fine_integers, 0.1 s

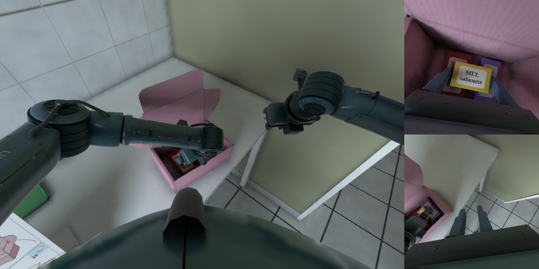R 462 -237 1007, 46 -2 -89, 0 -100 2, 26. L 485 7 855, 43 25 -87, 53 -85 2, 91. Base. Head -4 49. Camera 107 -5 1396, 65 -4 -76, -6 -100 0
46218,-23693,100665,30274,39,7465,2587,48548,727,85499,-28003,-8177,-7537,9116,0,0,0,-644,8599

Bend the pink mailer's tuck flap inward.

46215,-23695,100668,30273,39,7465,2587,48129,453,88199,-28000,-8179,-7536,9116,10,10,0,-644,8581
